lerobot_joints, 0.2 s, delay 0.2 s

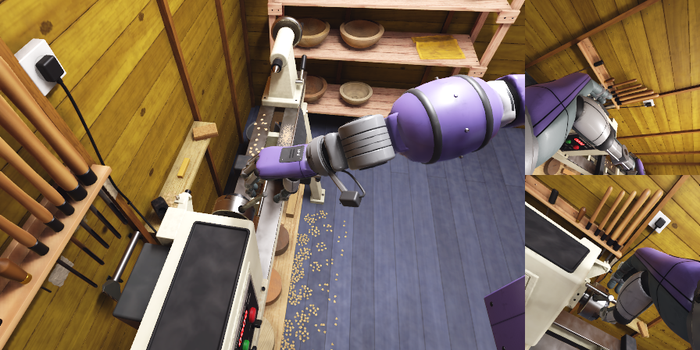R joints 30 126 1 113 -91 32 -136, 529 -370 1167, 30 -3 -95, 95 -5 31, 34, tips 15 21 124, 21 70 125, 4 70 125, -12 71 122. L joints 89 34 -4 129 70 -84 129, 460 89 1340, 20 -98 9, -93 -15 34, 96, tips 15 12 123, 21 -106 124, 4 -106 125, -13 -107 122. Torso joints 410. Camera 452 -38 1672, 14 -59 -79, -99 -15 -6
{"right_j1.pos": 30.1, "right_j2.pos": 126.2, "right_j3.pos": 0.5, "right_j4.pos": 112.7, "right_j5.pos": -91.0, "right_j6.pos": 31.9, "right_j7.pos": -135.8, "right_grip.pos": 35, "right_thumb_x.pos": 15.5, "right_thumb_y.pos": 21.1, "right_thumb_z.pos": 124.3, "right_index_x.pos": 20.9, "right_index_y.pos": 70.0, "right_index_z.pos": 125.5, "right_middle_x.pos": 4.2, "right_middle_y.pos": 69.8, "right_middle_z.pos": 125.2, "right_ring_x.pos": -12.3, "right_ring_y.pos": 70.8, "right_ring_z.pos": 121.7, "left_j1.pos": 89.3, "left_j2.pos": 33.6, "left_j3.pos": -4.2, "left_j4.pos": 129.2, "left_j5.pos": 70.2, "left_j6.pos": -84.0, "left_j7.pos": 129.0, "left_grip.pos": 100, "left_thumb_x.pos": 15.0, "left_thumb_y.pos": 12.0, "left_thumb_z.pos": 123.1, "left_index_x.pos": 21.1, "left_index_y.pos": -105.6, "left_index_z.pos": 124.2, "left_middle_x.pos": 4.0, "left_middle_y.pos": -106.2, "left_middle_z.pos": 125.3, "left_ring_x.pos": -12.6, "left_ring_y.pos": -106.9, "left_ring_z.pos": 121.5, "t1.pos": 410.3}

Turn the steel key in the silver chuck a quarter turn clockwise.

{"right_j1.pos": 28.5, "right_j2.pos": 126.2, "right_j3.pos": 0.9, "right_j4.pos": 112.3, "right_j5.pos": -92.6, "right_j6.pos": 31.0, "right_j7.pos": -134.4, "right_grip.pos": 21, "right_thumb_x.pos": 14.5, "right_thumb_y.pos": 27.7, "right_thumb_z.pos": 124.4, "right_index_x.pos": 20.9, "right_index_y.pos": 60.9, "right_index_z.pos": 125.5, "right_middle_x.pos": 4.2, "right_middle_y.pos": 61.6, "right_middle_z.pos": 125.2, "right_ring_x.pos": -12.3, "right_ring_y.pos": 62.6, "right_ring_z.pos": 121.7, "left_j1.pos": 89.3, "left_j2.pos": 33.6, "left_j3.pos": -4.2, "left_j4.pos": 129.2, "left_j5.pos": 70.2, "left_j6.pos": -84.0, "left_j7.pos": 129.0, "left_grip.pos": 100, "left_thumb_x.pos": 15.0, "left_thumb_y.pos": 12.0, "left_thumb_z.pos": 123.1, "left_index_x.pos": 21.1, "left_index_y.pos": -105.6, "left_index_z.pos": 124.2, "left_middle_x.pos": 4.0, "left_middle_y.pos": -106.2, "left_middle_z.pos": 125.3, "left_ring_x.pos": -12.6, "left_ring_y.pos": -106.9, "left_ring_z.pos": 121.5, "t1.pos": 410.3}
